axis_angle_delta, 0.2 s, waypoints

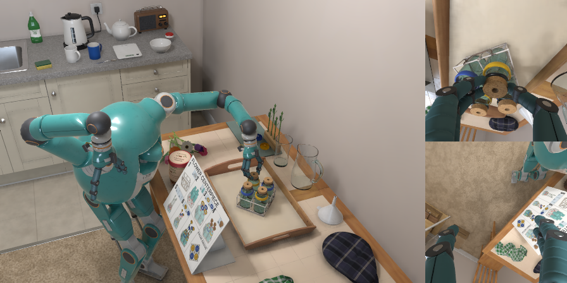R 282 -429 505, 0 0 -100, 0 100 0, 126, tips 0 -75 146, 12 74 147, -12 74 147. L 551 246 142, 27 -18 -95, 40 92 -6, 34, tips 0 26 145, 12 -25 146, -12 -25 147. Base. Camera 1044 -1218 1454, -35 72 -59, 89 46 2

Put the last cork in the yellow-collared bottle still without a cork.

right position: 0.0 0.0 0.0
left position: 0.0 0.0 -0.2; rotation: 0.96 0.24 0.17 0.1; gripper: 2.0; thumb: 0.0 0.1 0.0; index: 0.0 0.0 0.1; middle: 0.0 0.1 0.0
